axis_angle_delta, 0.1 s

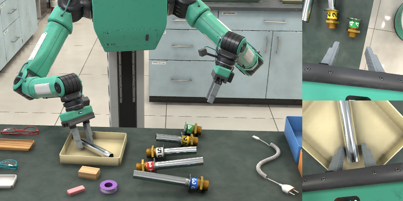R 708 -225 21, 36 22 -91, 63 -77 6, 38. L 658 226 140, 15 -38 -91, -96 18 -23, 58. Camera 2211 -222 874, -90 14 -42, 15 99 0

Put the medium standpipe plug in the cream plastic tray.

right position: 0.0 0.0 -0.1; rotation: 0.35 -0.94 -0.02 0.2; gripper: 4.2
